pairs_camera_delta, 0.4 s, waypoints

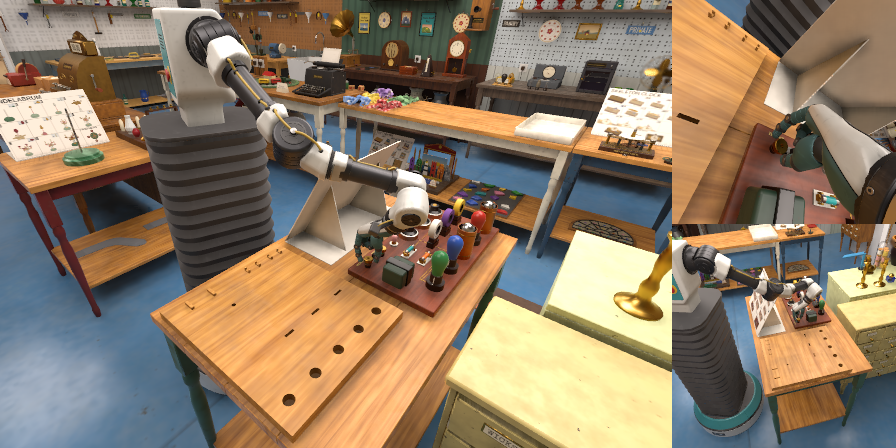R 91 94 947, -2 86 51, -66 -40 64, 7, tips 1 32 125, 30 63 126, 7 45 70, -10 42 62, -21 41 56. Base. Camera 597, 1 -86 -51

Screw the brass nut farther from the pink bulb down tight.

position x=+0 y=+0 z=+0 grip=-7 thumb thumb_x=+12 thumb_y=+12 thumb_z=-1 index index_x=-7 index_y=-13 index_z=-3 middle middle_x=+0 middle_y=+0 middle_z=+0 ring ring_x=+0 ring_y=+0 ring_z=+0 little little_x=+0 little_y=+0 little_z=+0
